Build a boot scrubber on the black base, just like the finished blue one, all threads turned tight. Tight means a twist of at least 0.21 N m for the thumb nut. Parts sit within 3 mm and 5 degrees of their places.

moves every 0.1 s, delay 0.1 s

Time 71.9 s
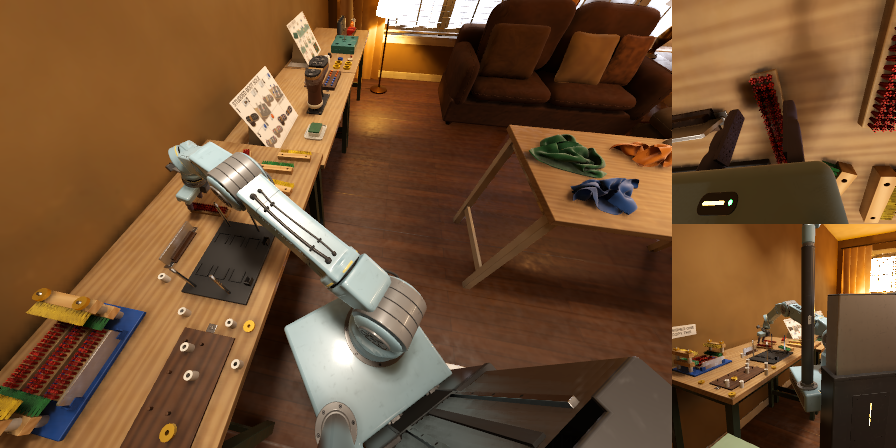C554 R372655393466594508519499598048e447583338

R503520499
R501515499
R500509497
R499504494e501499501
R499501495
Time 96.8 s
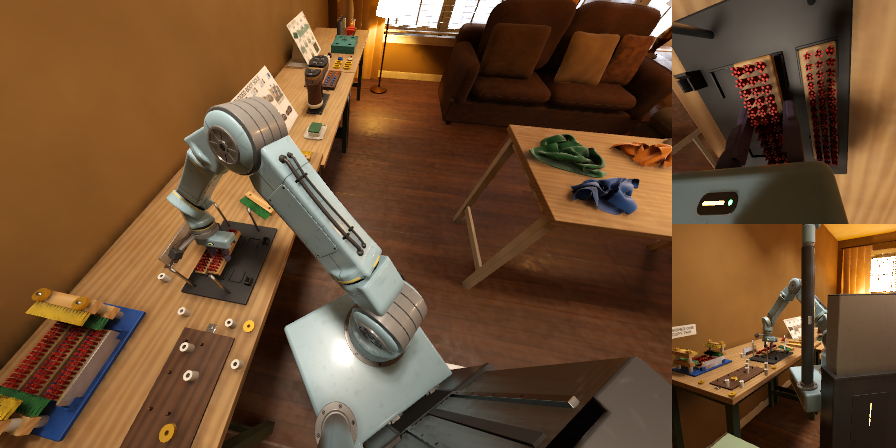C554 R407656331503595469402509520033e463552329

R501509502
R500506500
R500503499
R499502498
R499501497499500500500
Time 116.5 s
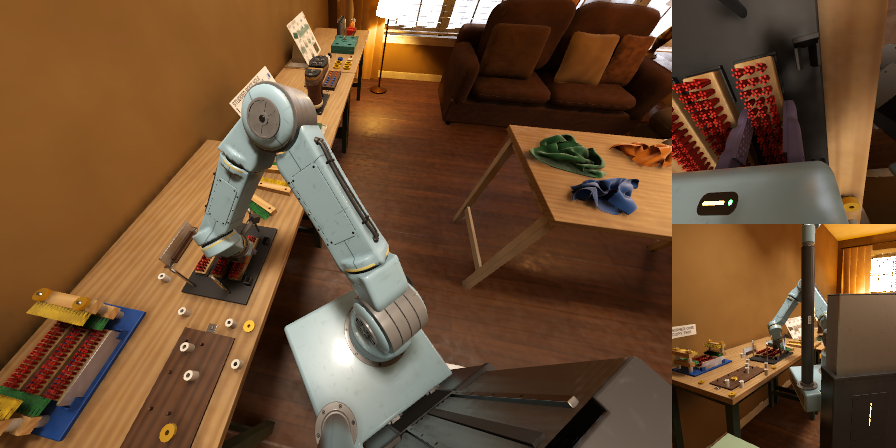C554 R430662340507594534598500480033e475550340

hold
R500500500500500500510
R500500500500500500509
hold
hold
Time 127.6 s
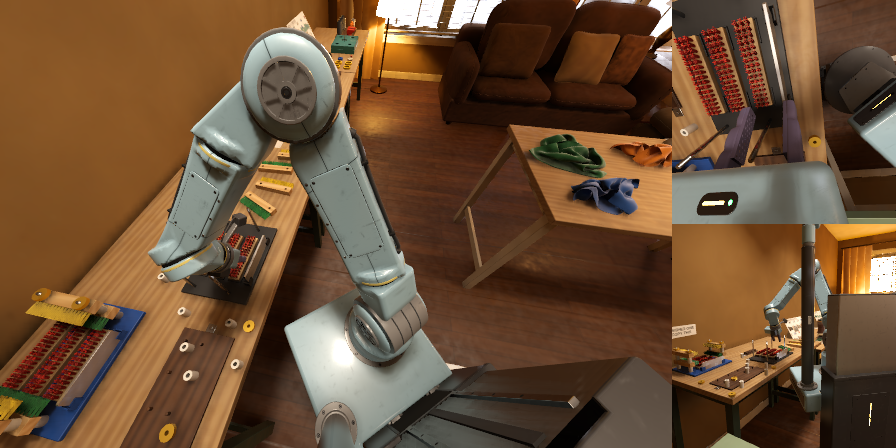C554 R435631316507590542598501482034e487529317

R493502457505501499500e473507483
R493524459505500499500e457519490
R494537464504500499500
R495540465504500499500
R495538468503500499500
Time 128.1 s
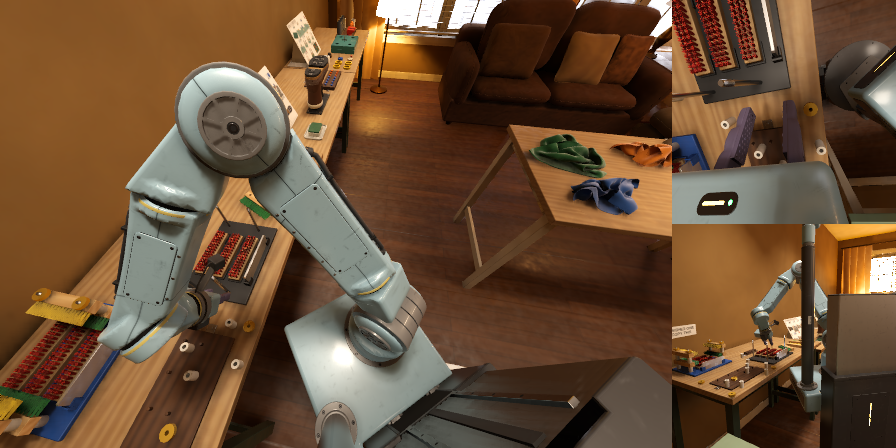C554 R432636293509586550598501481034e470535307

R495534472503500500500
R497524481502500500500
R498514489
R500506495500500500500
R500502498
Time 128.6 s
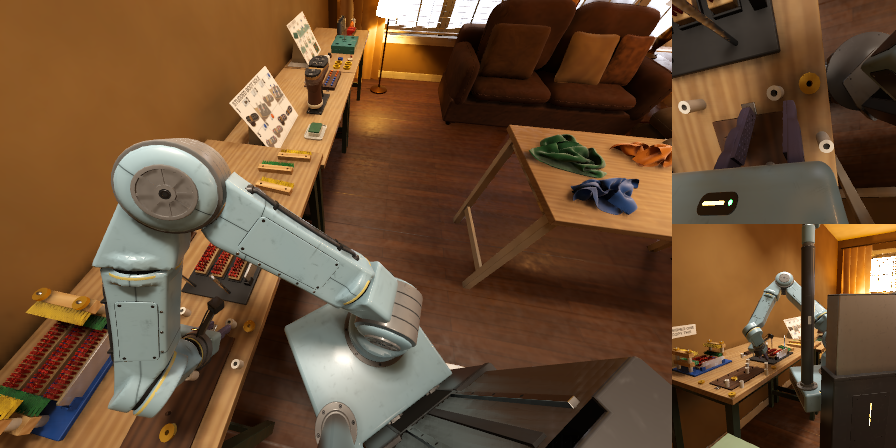C554 R429651280510583555598501481034e451548299

hold
hold
R501503505
R502507510
R503514512e494509510
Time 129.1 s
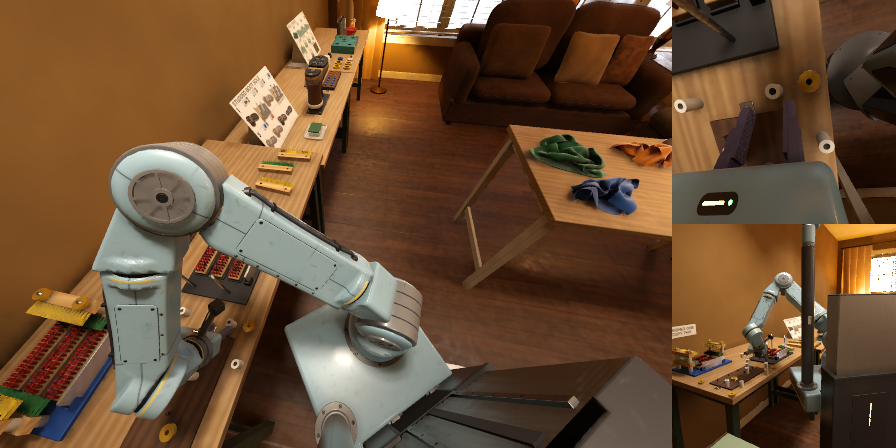C554 R430652281509583555598501481034e451548299

R504521512e490514510
R502522508e489515506
R500518502
R496511500
R493504502
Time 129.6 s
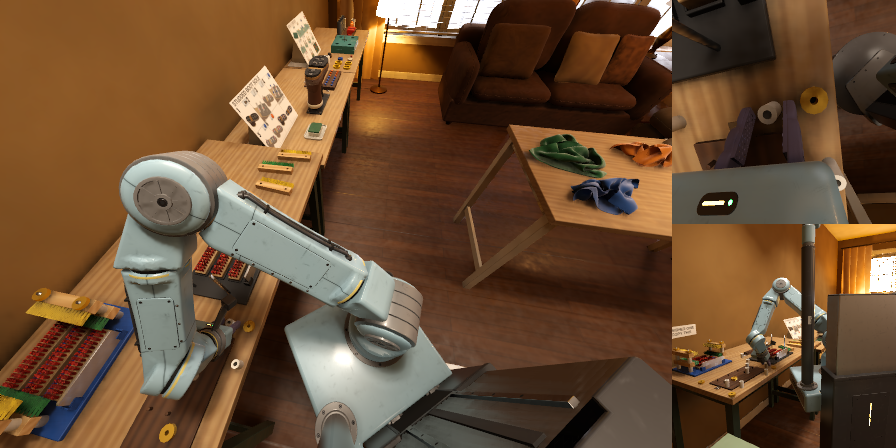C554 R431662285510583555598501481034e446555303

R495501501
hold
hold
R501500500500500500466
hold
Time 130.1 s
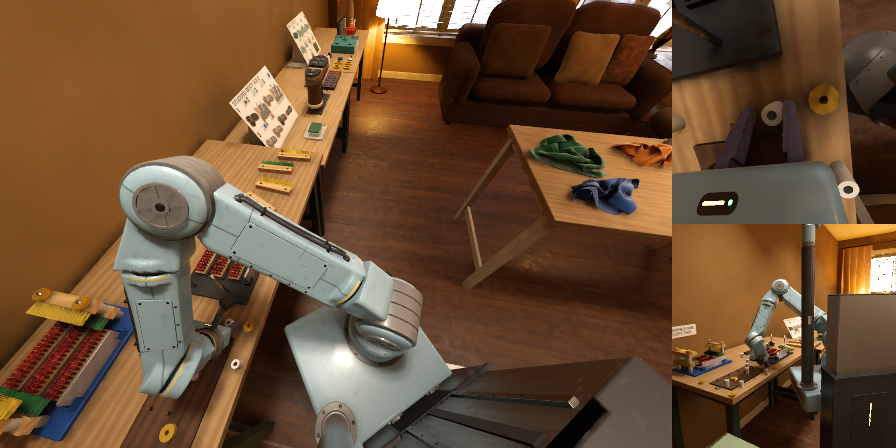C554 R429663286510583555598501481034e445556302

hold
hold
hold
hold
hold
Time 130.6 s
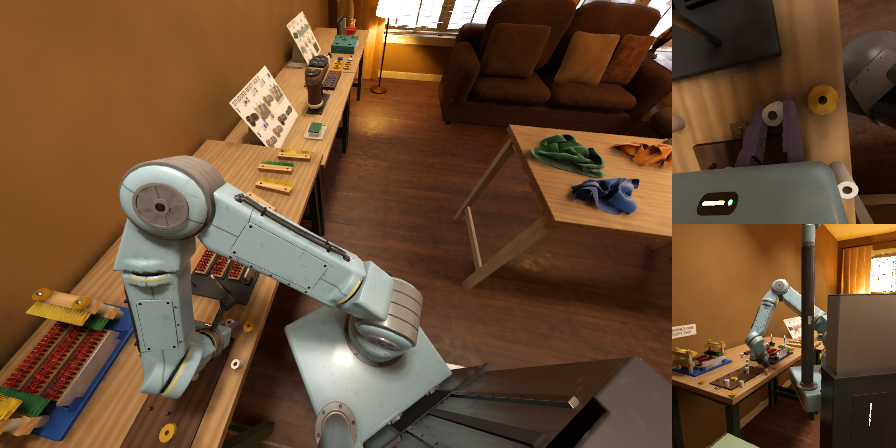C554 R429663286510583555598501481018e445556303

hold
R499492500
R499483501
R497471506
R493460513
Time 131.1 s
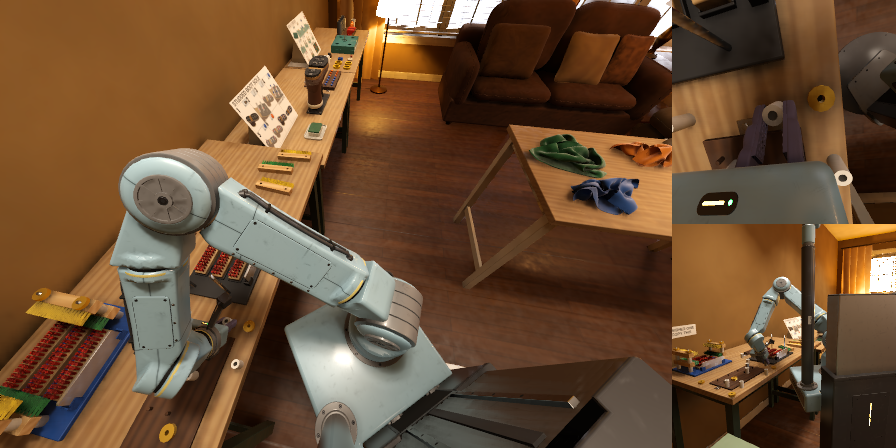C554 R429658286509583555598501481018e448553302

R489452519e535468508
R487450522e536470508
R487451523e534473504
R489456520e529478500
R492468515e520486499
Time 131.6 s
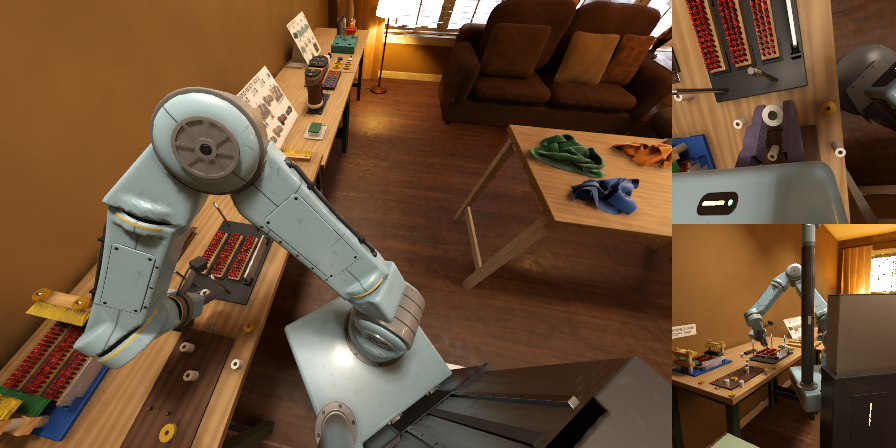C554 R423635296510583554598501481018e465537305

R495481509
R497492504
hold
hold
hold
R501500503
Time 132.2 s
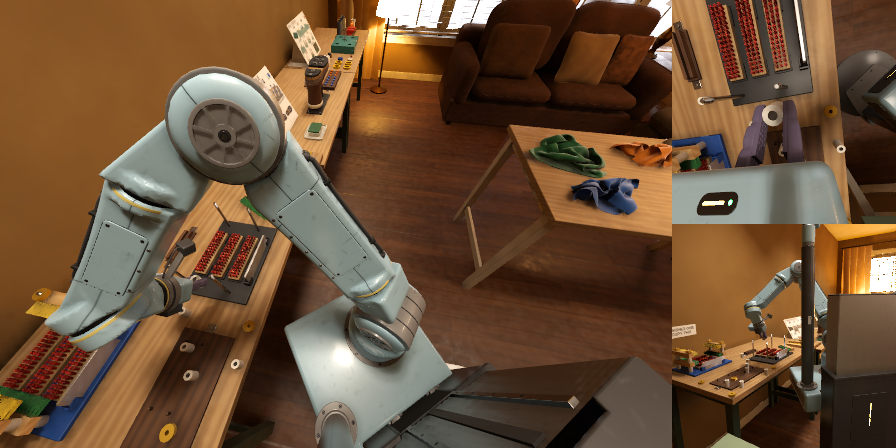C554 R421625300510583555598501481018e472533305

R501501506
R502502511
R503503514
R503505513
R501507509
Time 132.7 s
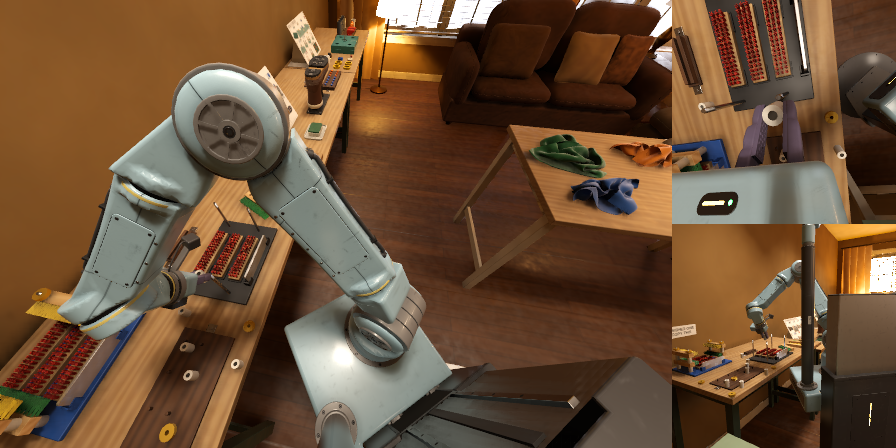C554 R422626304510583554598501481018e473533307

R500507504
R500507501
R500507499
R500506499
hold
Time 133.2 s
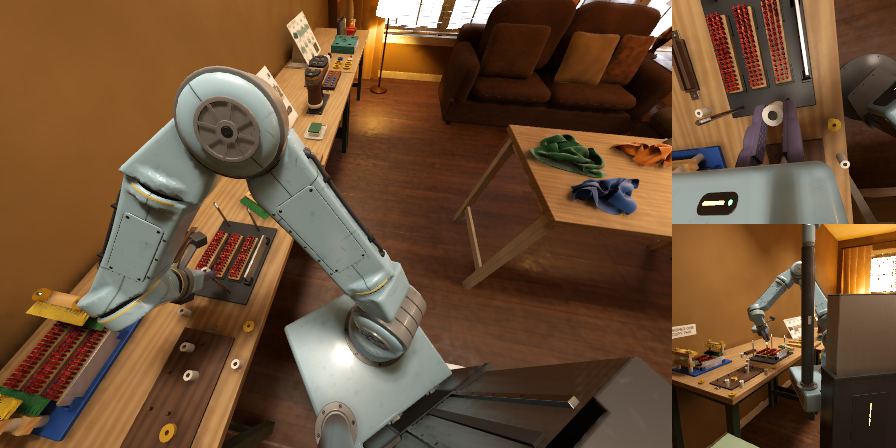C554 R422630307510583555598501481018e471534309

hold
hold
R500505500
R500512500
R500523500
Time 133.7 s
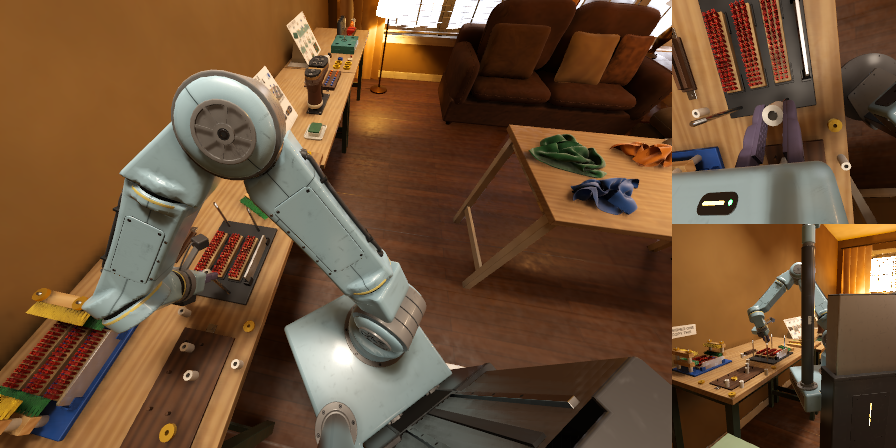C554 R422632307510583555598501481018e470535309

R500531500
R500536500e476522509
R500538500e475525510
R500538500500500501500e476526507
R500535499e479524505
